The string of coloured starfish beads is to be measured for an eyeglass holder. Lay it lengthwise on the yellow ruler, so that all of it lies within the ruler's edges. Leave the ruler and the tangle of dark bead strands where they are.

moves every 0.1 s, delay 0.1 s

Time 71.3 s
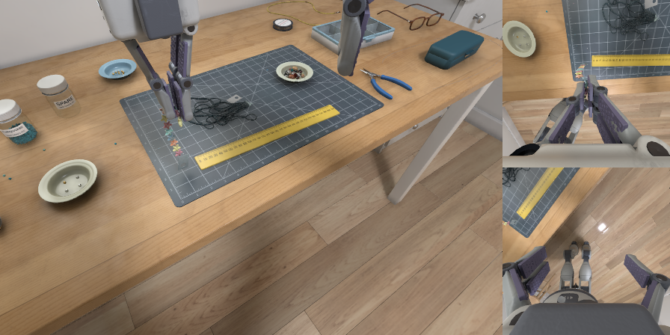C550 R537530302500600500598500479120e589491263 L477552321500600500588500548004e415495293

hold
hold
hold
hold
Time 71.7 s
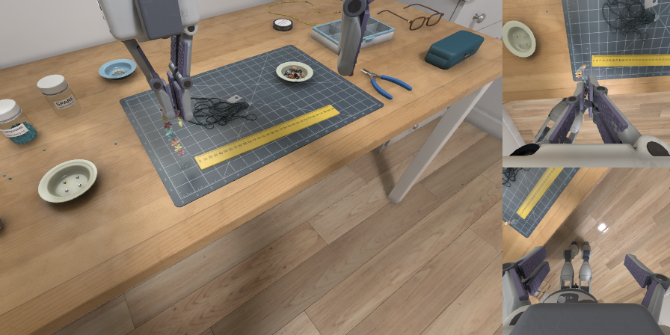C550 R537530302500600500598500479120e589491263 L477552321500600500588500548004e415495293

hold
hold
hold
hold
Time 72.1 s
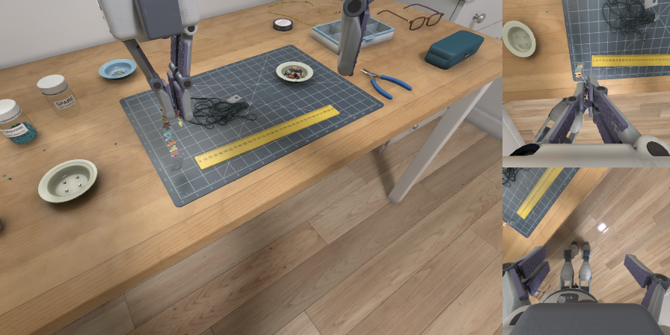C550 R537530302500600500598500479120e589491263 L477552321500600500588500548004e415495293

hold
hold
hold
hold
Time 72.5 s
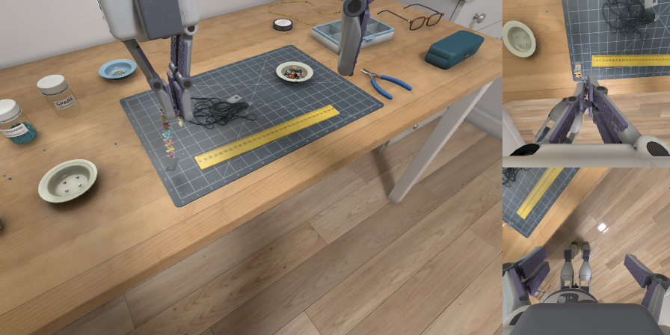C550 R537530302500600500598500479120e589491263 L477552321500600500588500548004e415495293

hold
hold
hold
hold
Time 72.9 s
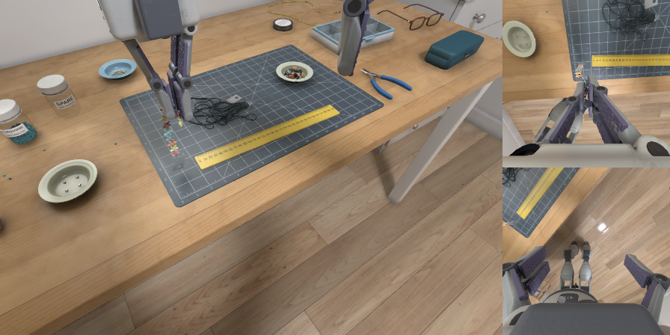C550 R537530302500600500598500479120e589491263 L477552321500600500588500548004e415495293

hold
hold
hold
hold
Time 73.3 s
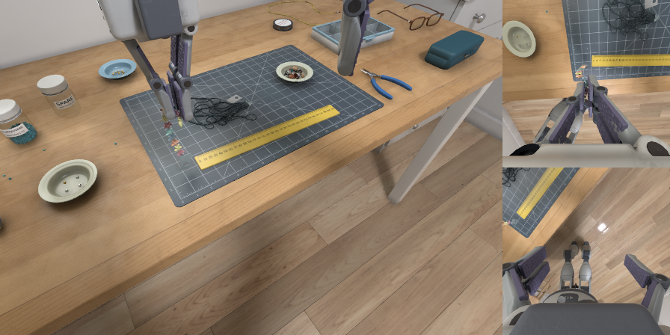C550 R537530302500600500598500479120e589491263 L477552321500600500588500548004e415495293

hold
hold
hold
hold
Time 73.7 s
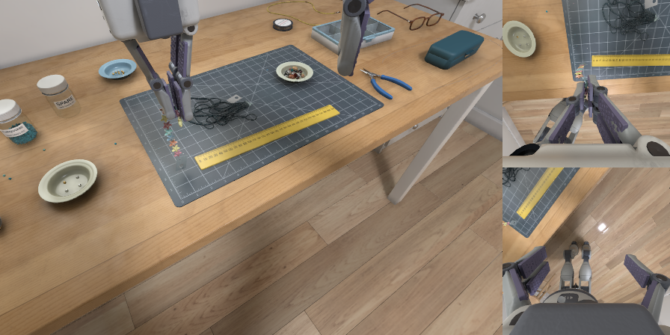C550 R537530302500600500598500479120e589491263 L477552321500600500588500548004e415495293

hold
hold
hold
hold
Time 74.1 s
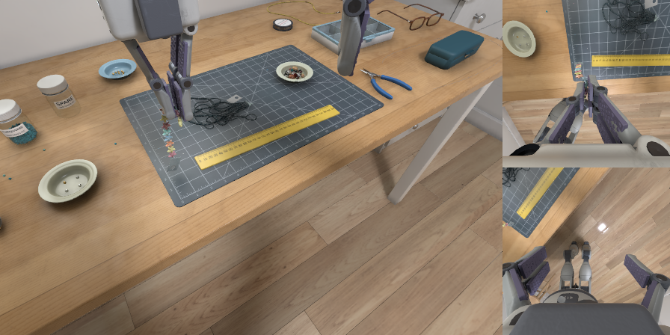C550 R537530302500600500598500479120e589491263 L477552321500600500588500548004e415495293

hold
hold
hold
hold
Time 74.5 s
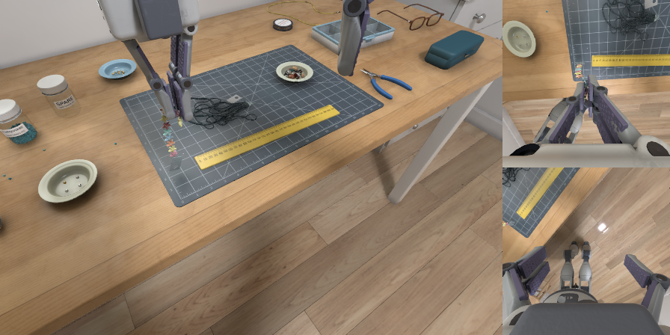C550 R537530302500600500598500479120e589491263 L477552321500600500588500548004e415495293

hold
hold
hold
hold
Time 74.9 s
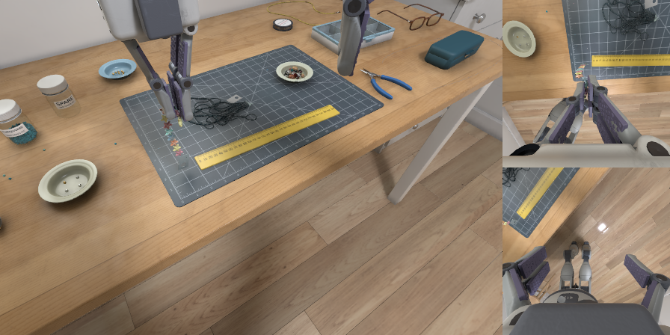C550 R537530302500600500598500479120e589491263 L477552321500600500588500548004e415495293

hold
hold
hold
hold
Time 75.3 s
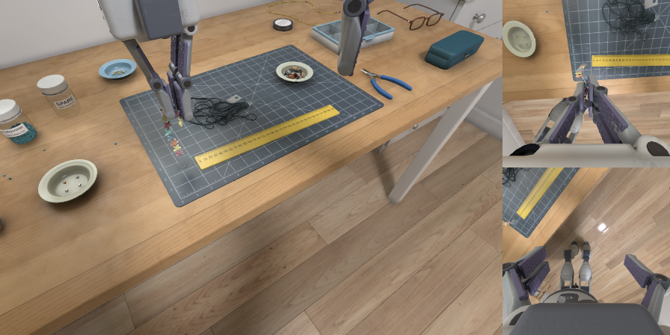C550 R537530302500600500598500479120e589491263 L477552321500600500588500548004e415495293

hold
hold
hold
hold
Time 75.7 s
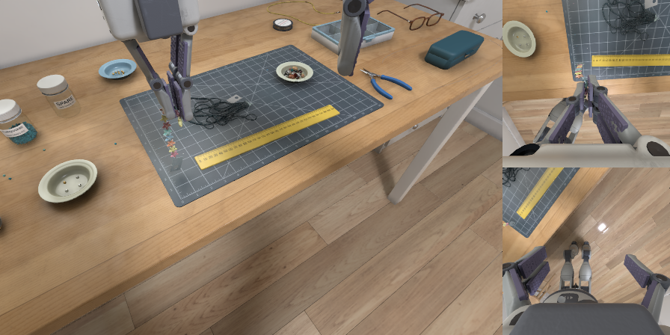C550 R537530302500600500598500479120e589491263 L477552321500600500588500548004e415495293

hold
hold
hold
hold
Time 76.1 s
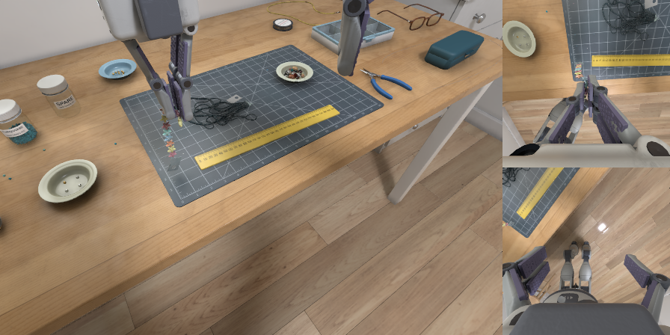C550 R537530302500600500598500479120e589491263 L477552321500600500588500548004e415495293

hold
hold
hold
hold
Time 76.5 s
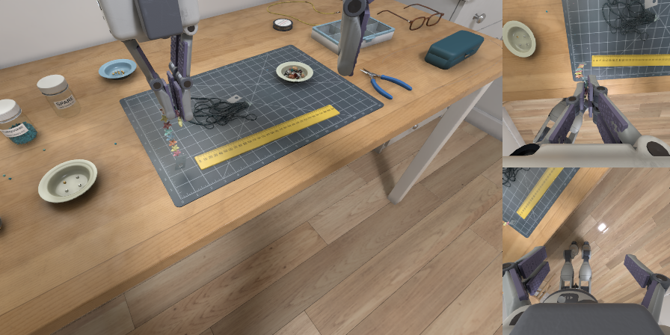C550 R537530302500600500598500479120e589491263 L477552321500600500588500548004e415495293

hold
hold
hold
hold
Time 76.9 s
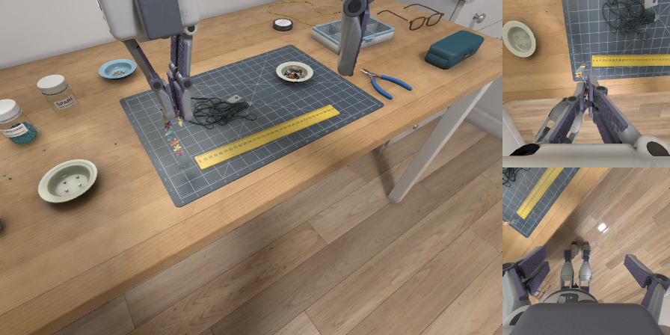C550 R537530302500600500598500479120e589491263 L477552321500600500588500548004e415495293

hold
hold
hold
hold
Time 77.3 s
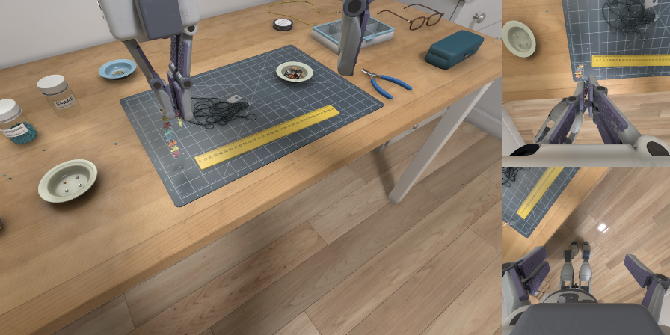C550 R537530302500600500598500479120e589491263 L477552321500600500588500548004e415495293

hold
hold
hold
hold
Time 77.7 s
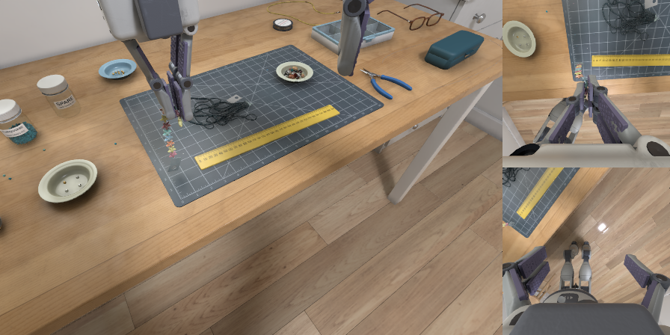C550 R537530302500600500598500479120e589491263 L477552321500600500588500548004e415495293

hold
hold
hold
hold
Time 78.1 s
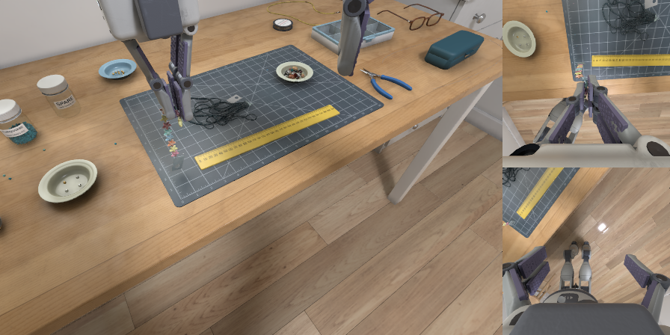C550 R537530302500600500598500479120e589491263 L477552321500600500588500548004e415495293

hold
hold
hold
hold
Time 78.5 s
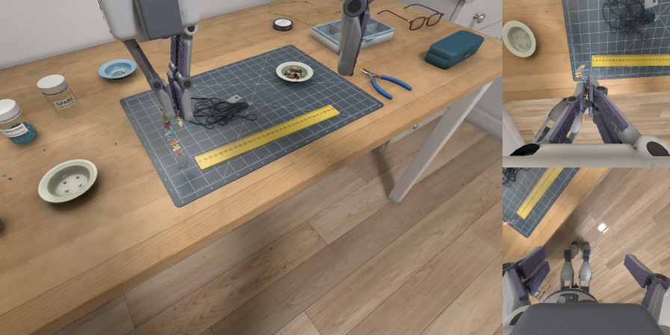C550 R537530302500600500598500479120e589491263 L477552321500600500588500548004e415495293

hold
hold
hold
hold
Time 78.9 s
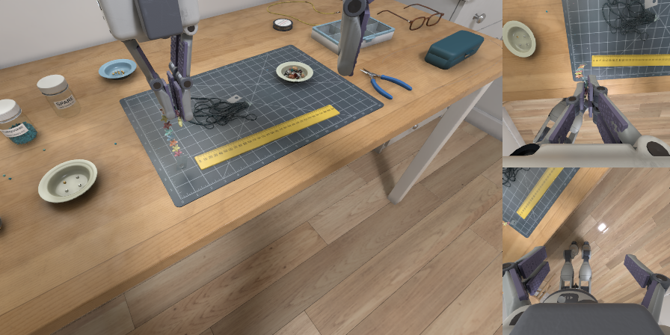C550 R537530302500600500598500479120e589491263 L477552321500600500588500548004e415495293

hold
hold
hold
hold
